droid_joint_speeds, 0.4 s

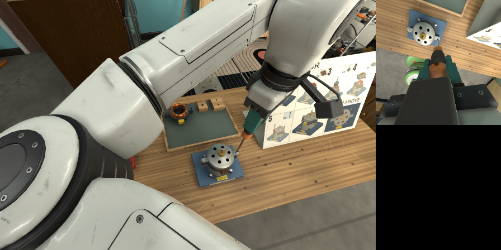R joints -55 83 82 117 -89 -100 -92, 698 -20 265, -2 -1 -100, 49 -87 0, 31. Torso joints 488. Base. Head -12 56. Camera 512 181 577, 55 -11 -83, -20 -98 0

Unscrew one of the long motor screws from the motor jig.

[0.01, 0.00, -0.03, 0.00, -0.01, -0.04, -0.05, 1.00, 0.001, 0.000, 0.000, 0.000, 0.00, 0.00]
